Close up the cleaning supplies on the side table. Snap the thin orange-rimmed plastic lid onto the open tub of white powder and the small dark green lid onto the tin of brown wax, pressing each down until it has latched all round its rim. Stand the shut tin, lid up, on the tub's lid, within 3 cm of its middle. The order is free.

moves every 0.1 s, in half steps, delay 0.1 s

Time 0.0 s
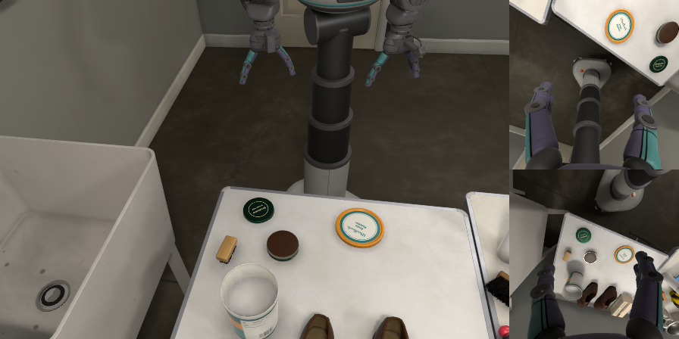C546 R498605417500600500597500525083t500450596i508549597m492549597e509516447 L560612418500600500403500474083t500550596i508451597m492451597e607549439

hold
R507506494498500500500 L511500503
R517518485496502499500 L529500509
R532534473493504498500 L551500514
R546548462489504497500 L568498518
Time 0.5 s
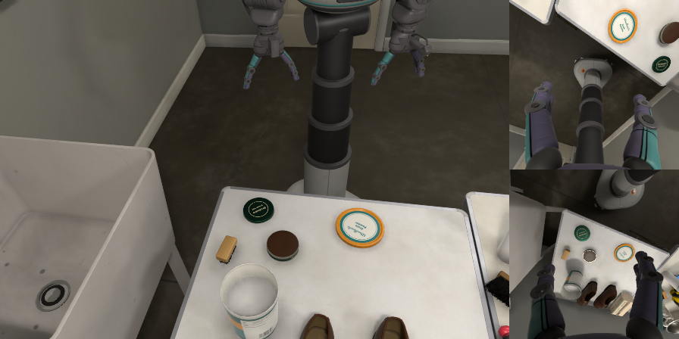C546 R501608415500600498597500524083t500450596i508549597m492549597e509517445 L564612420500600500403500474083t500550596i508451597m492451597e610549440

R556558453486504495500 L575498520
R561564448484506496500 L575500520
R562566445484506496500 L562500517
R564568445483506496500 L544500512
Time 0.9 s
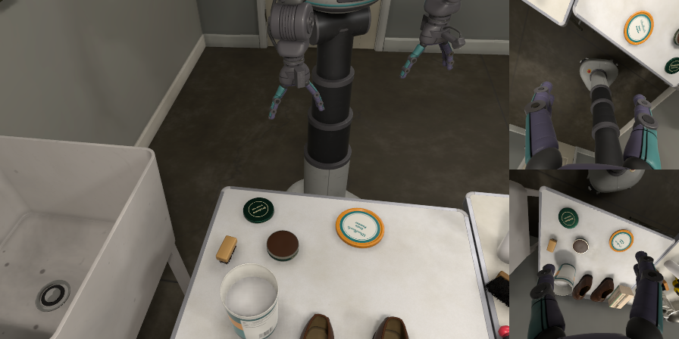C546 R513621404503599488598500521083t500450596i508549597m492549597e511525432 L580612424500600500403500474083t500550596i508451597m492451597e623548448

R564568445483506496500 L524500506
R562568445484506496500
R562566445484506496500
R562566445484506496500
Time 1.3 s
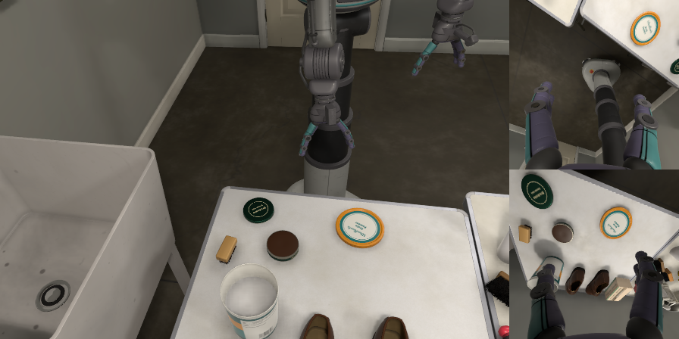C546 R527636392505597476599499516083t500450596i508549597m492549597e518539421 L584612425500600500403500474083t500550596i508451597m492451597e628548452

R562568445484506496500
R562568445484506496500
R558560450484506496500
R551550456486504495500
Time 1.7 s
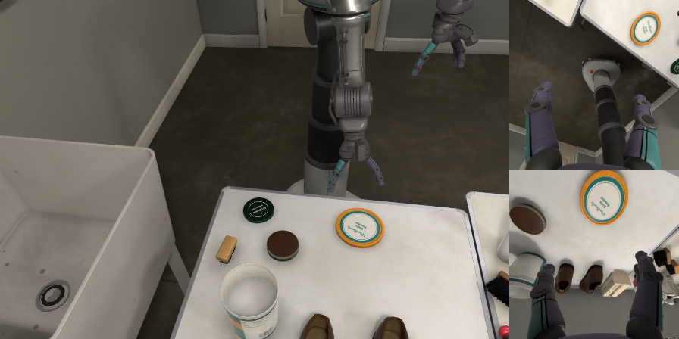C546 R540650380506593465599498512083t500450596i508549597m492549597e529558418 L584612425500600500403500474083t500550596i508451597m492451597e628548452

R537538468489502497500
R524524482
R512510491
R503502497498502500500
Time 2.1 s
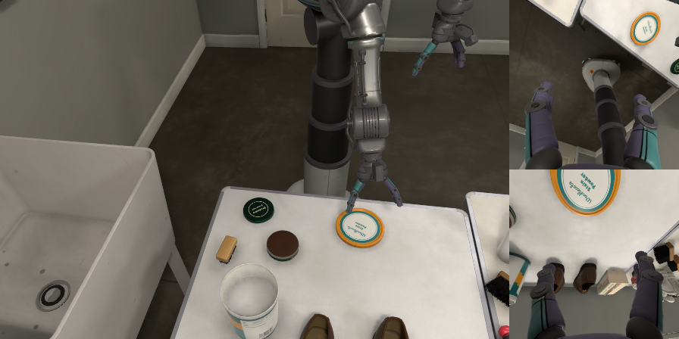C546 R547658374507591459599497510083t500450596i508549597m492549597e536571421 L584612425500600500403500474083t500550596i508451597m492451597e628548452

hold
R500500500500500500500
hold
hold
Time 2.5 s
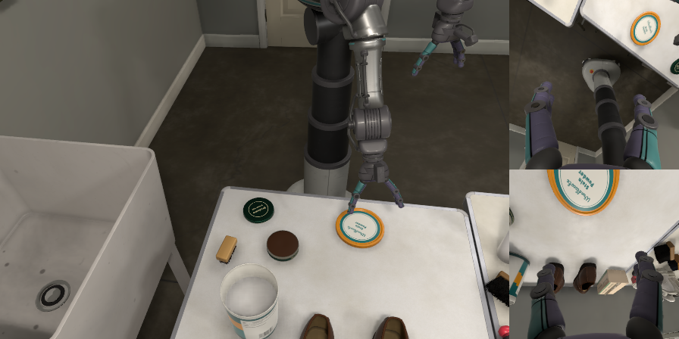C546 R548658374507591459599497510083t500450596i508549597m492549597e537572421 L584612425500600500403500474083t500550596i508451597m492451597e628548452

R500504500 L500504500
R500516500e500516500 L500516500e500516500
R500530500e500532500 L500530500e500532502
R500544500e500544500 L500544502e500544502
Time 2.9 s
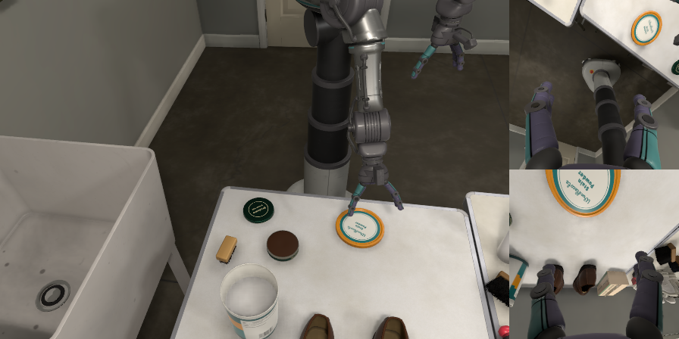C546 R548660374507591459599497510083t500450596i508549597m492549597e537574421 L584615425500600500403500474083t500550596i508451597m492451597e628550452

R500552500e500554500 L500552502e500550498
R500554500e500554500 L500554500e499550496
R500548500e500548500 L500548500e500546498
R500542500e500542500 L500542500e500544500
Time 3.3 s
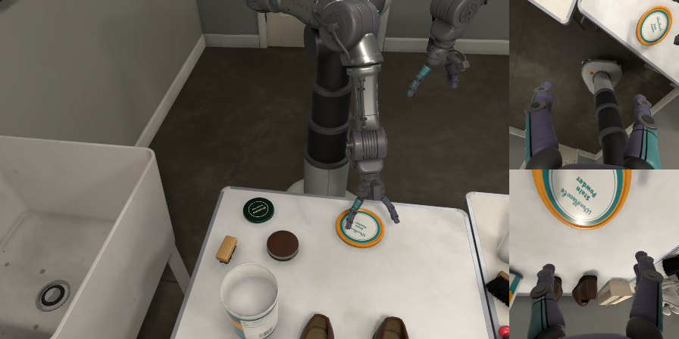C546 R548673374507591459599497510083t500450596i508549597m492549597e537587421 L584627425500600500403500475083t500550596i508451597m492451597e628562452

R500540500e500542500 L500540500e500544500
R499540502e500540500 L498540500e500542500
R499536502e500536500 L498536500e500538502
R500524500e500524500 L500524502e501530504
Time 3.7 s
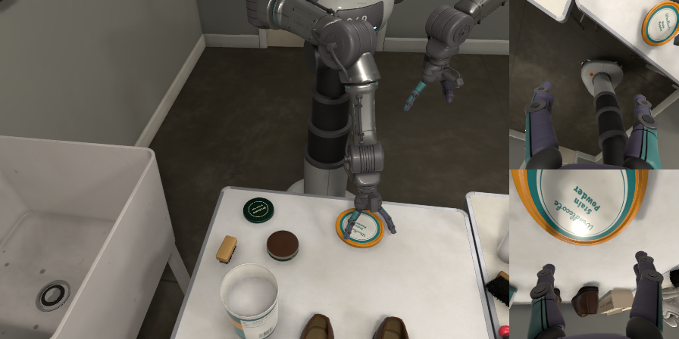C546 R548681374507591459599497510083t500450596i508549597m492549597e537594421 L584635425500600500403500474083t500550596i508451597m492451597e628570452

Re500510500 Le501514504
L500500500
hold
hold
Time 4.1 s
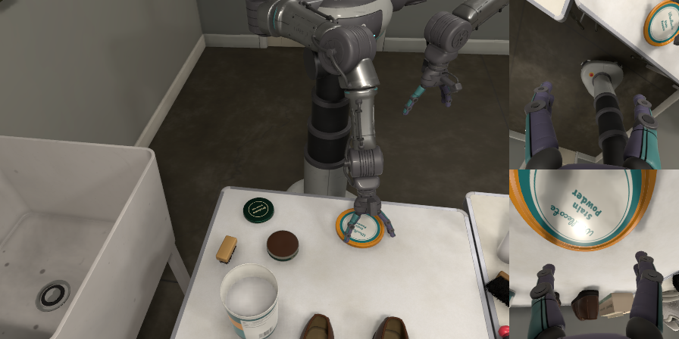C546 R548683374507591459599497510083t500450596i508549597m492549597e537597421 L584637425500600500403500474083t500550596i508451597m492451597e628573452

hold
R498512500
R499526502
R500528502
R502526501
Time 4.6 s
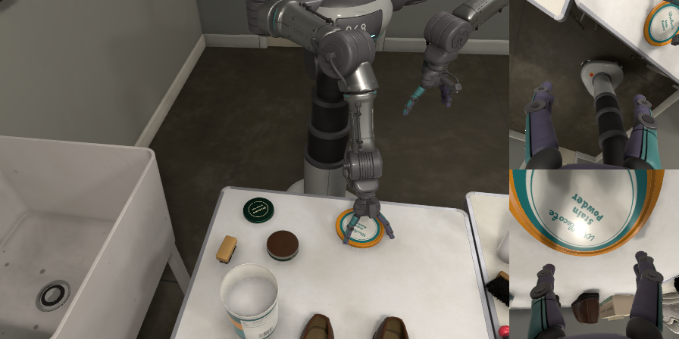C546 R547685374507591459599497510083t500450596i508549597m492549597e536600421 L584637425500600500403500474083t500550596i508451597m492451597e628573452

R500518506
R498508515
R496502524
R494500533
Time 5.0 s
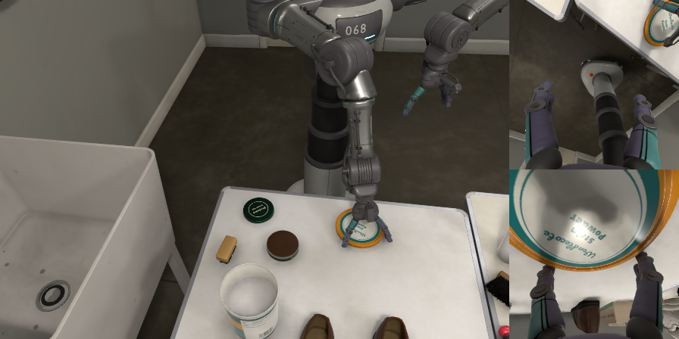C546 R547689375507591459599497510083t500450596i508549597m492549597e536603421 L584637425500600500403500474083t500550596i508451597m492451597e628573452

R494500541e500478498
R492500543
R493500545
R491500546e490482492
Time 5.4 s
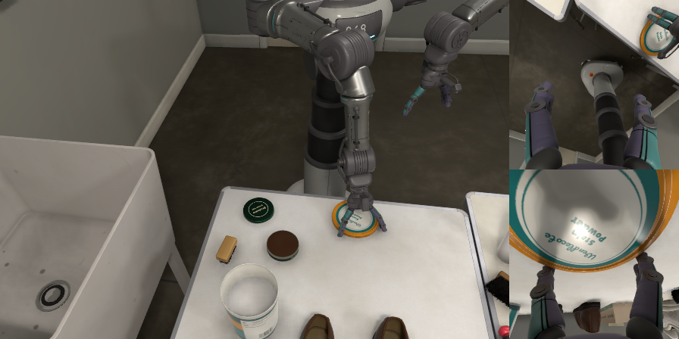C546 R546689383507591458599497510083t500450596i508549597m492549597e536599421 L584637425500600500403500474083t500550596i508451597m492451597e628573452

R492498541e489488488
R494500533e490492492
R497500519e492496494
Re498500499
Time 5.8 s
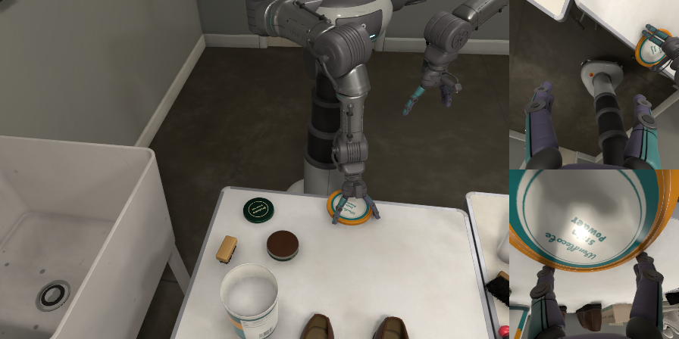C546 R544689393507591459599497510083t500450596i508549597m492549597e533596419 L584637425500600500403500474083t500550596i508451597m492451597e628573452

R500500502
hold
hold
R498482500498506490500t500501500i500499500
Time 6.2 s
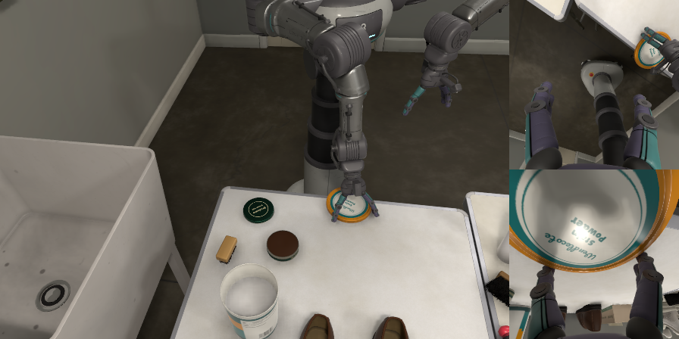C546 R544689393507591459599497510083t500450596i508549597m492549597e534596419 L584637425500600500403500474083t500550596i508451597m492451597e628573452

R498466500493510481500t500504500i500496500m500496500e445476469
R494464510488516470500t500507500i500493500m500493500e427482463
R491470523486520462500t500510500i500490500m500490500e421498466
R492476535485522458500t500511500i500490500m500489500
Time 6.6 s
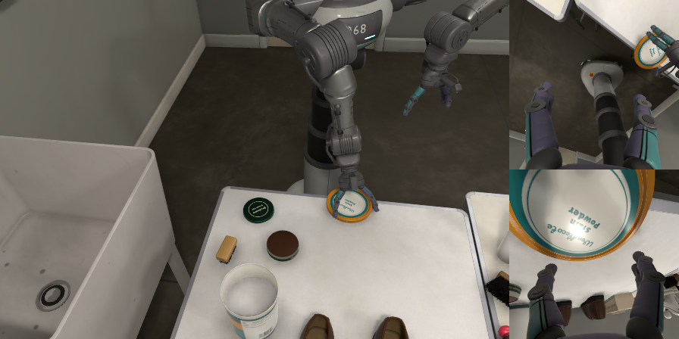C546 R544683394518586452598480501077t500455596i508544597m492544597e520593412 L584637425500600500403500474083t500550596i508451597m492451597e628573452

R491482539485522456500t500509500i500489500m500489500
R489486540485522456500t500507500i500489500m500489500
R488486542485522456500t500505500i500489500m500489500
R488486542484524454500t500505500i500489500m500489500
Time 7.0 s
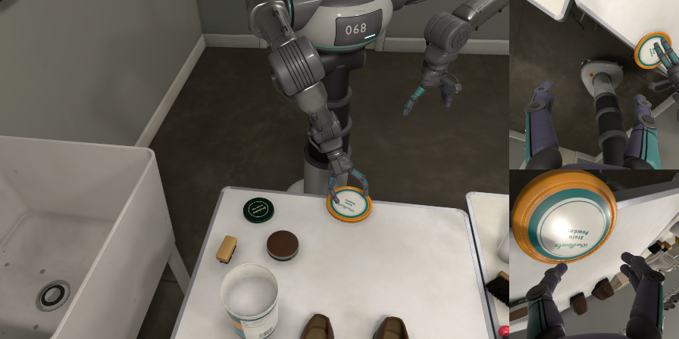C546 R542679403534571439586450490054t500466596i508531597m492531597e508601409 L584637425500600500403500474083t500550596i508451597m492451597e628573452

R489488540484524454500t500506500i500489500m500489500
R487496540485524456500t500507500i500493500m500493500
R487502540485522456500t500508500i500495500m500495500
R487508538485522456500t500508500i500496500m500496500e482582527
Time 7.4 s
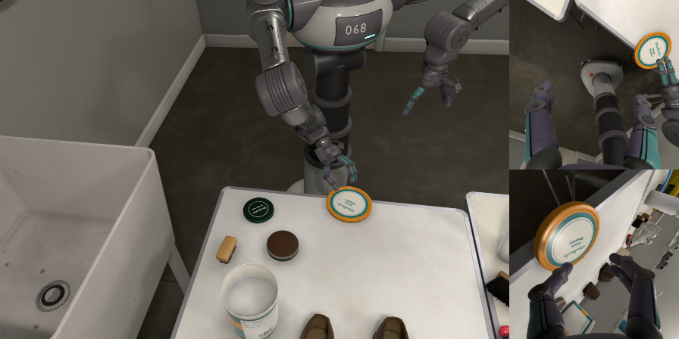C546 R540677411543551425562423483036t500473597i508520597m492520597e504615412 L584637425500600500403500474083t500550596i508451597m492451597e628573452

R486514536485524456500t500505500
R488516536485524456500t500506500
R490520535485522456500t500507498i500494498m500494498e480578552
R494538524485522458500t500520493i500485495m500485495e471578563
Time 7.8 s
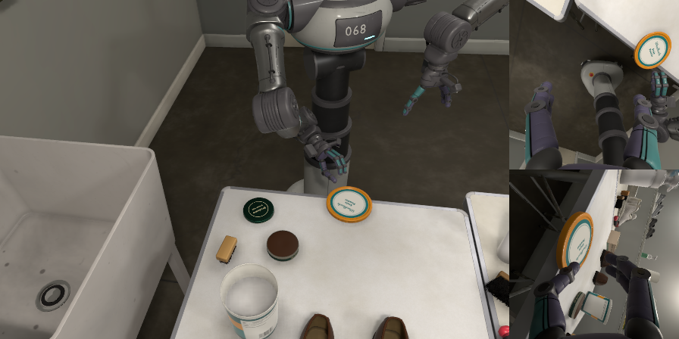C546 R537679418542530415535408484027t500479597i508517597m492517597e502629418 L584637425500600500403500475083t500550596i508451597m492451597e628573453

R496552509487520464500t500502500i500501500m500501500e476572570
R500550500489514474500i500504501m500504501e486554559
R500540498494510483500e495536545
R500522498m500504501e498518525
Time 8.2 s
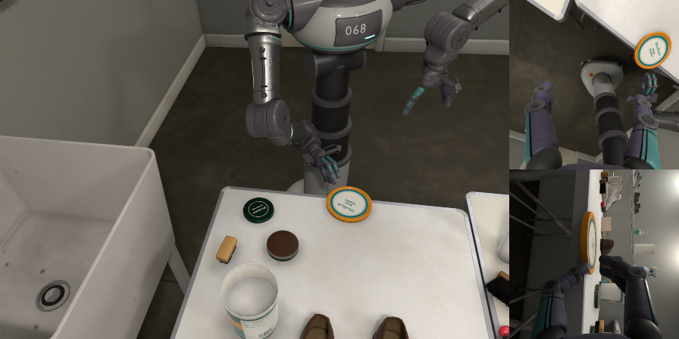C546 R536688421535511407507401491014t500487595i508513596m492513596e497643431 L584637425500600500403500474083t500550596i508451597m492451597e628573452

R500508500t500498500
R500502500500500500500
hold
hold
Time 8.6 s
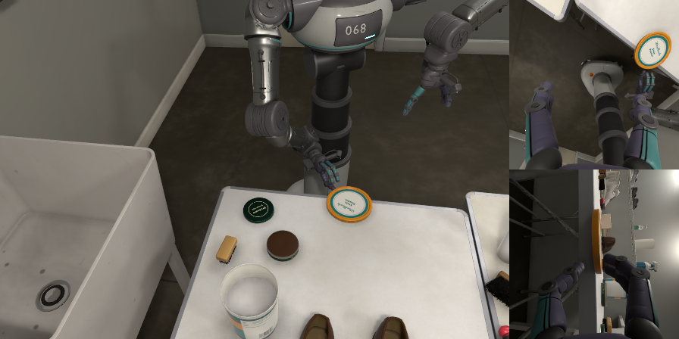C546 R536691421534509406503400492021t500483596i508516596m492516597e496646435 L584637425500600500403500474083t500550596i508451597m492451597e628573452

R504498491
R508498482
R509498479
R509498479
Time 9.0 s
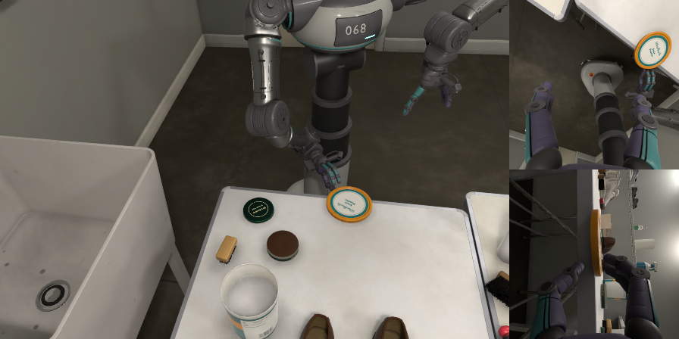C546 R537691419534509406503400492022t500483596i508516596m492516597e497645434 L584637425500600500403500474083t500550596i508451597m492451597e628573452

R508498482
R506500484
R504500491
hold
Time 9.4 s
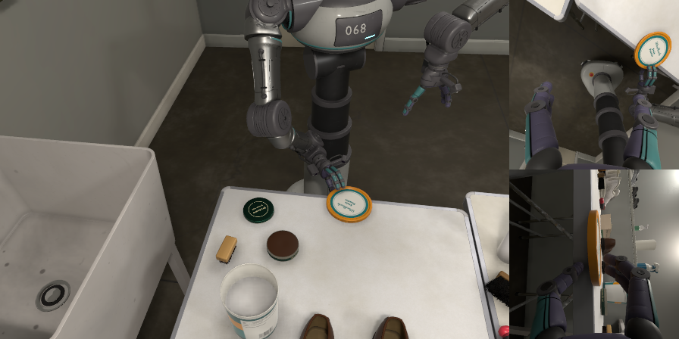C546 R539691414533509406503400492022t500483596i508516596m492516597e498644432 L584637425500600500403500474083t500550596i508451597m492451597e628573452

hold
Rt500502500i500499500m500498500
Rt500505500i500496500m500495500
Rm500495500
Rt500505500i500496500m500494500
Rt500505500i500496500m500494500
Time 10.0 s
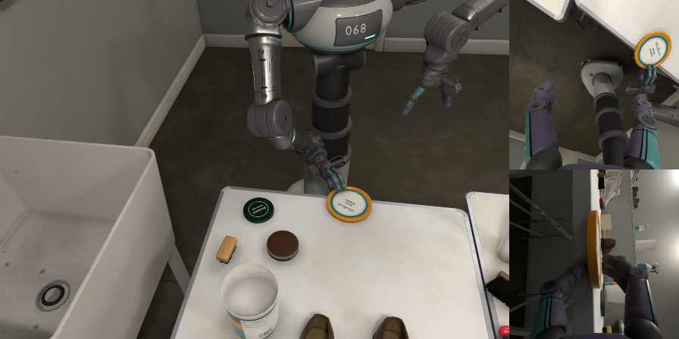C546 R539691414534509406503400492015t500487596i508513597m492513597e498644432 L584637425500600500403500474083t500550596i508451597m492451597e628573452

Rt500505500i500496500m500494500
Rt500505500i500496500m500496500
Rt500505500i500495500m500500499
Ri500495500
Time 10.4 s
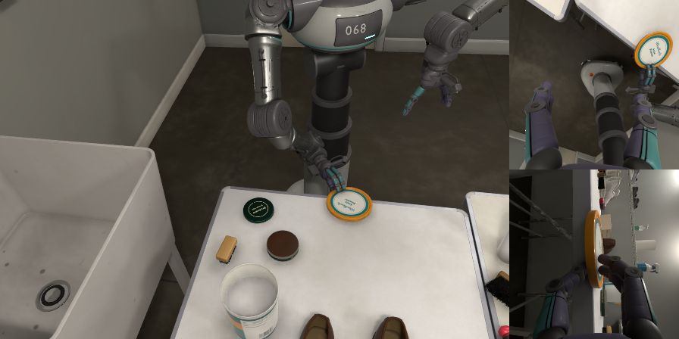C546 R539691414534509406503400492006t500492596i508509597m492509598e498644432 L584637425500600500403500474083t500550596i508451597m492451597e628573452

Rt500503499i500497499m500494498
Rt500506497i500494497m500490497
Rt500510494i500491495m500487495
R500496500500500498500m500489496
